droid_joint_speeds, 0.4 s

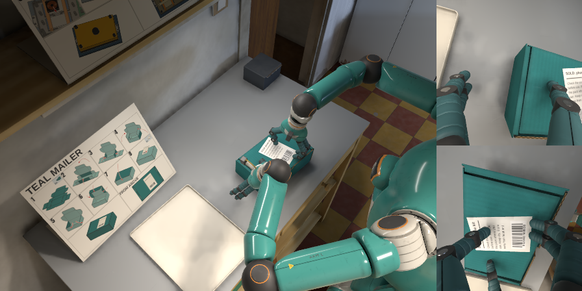R joints 95 31 -67 95 78 -93 -107, 468 18 926, 12 1 -99, -98 -15 -12, 63, tips 0 -40 139, 12 40 140, -12 40 140. L joints 63 69 -50 125 -125 73 -16, 499 188 911, 50 -17 -85, 1 -98 20, 126, tips 0 74 146, 12 -73 147, -12 -73 147. Torso joints 457. Base. Camera 120 775 2008, 40 -46 -80, -76 -64 -1

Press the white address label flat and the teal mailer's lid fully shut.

[0.00, -0.01, 0.00, -0.04, 0.00, 0.00, -0.03, 0.61, 0.000, 0.000, 0.000, 0.000, -0.008, 0.000, 0.000, -0.005, 0.000, 0.00, 0.00, 0.00, 0.00, 0.00, 0.00, 0.00, 0.08, 0.000, 0.000, 0.000, 0.000, 0.000, 0.000, 0.000, 0.000, 0.000, 0.000, 0.000, 0.000, 0.000]
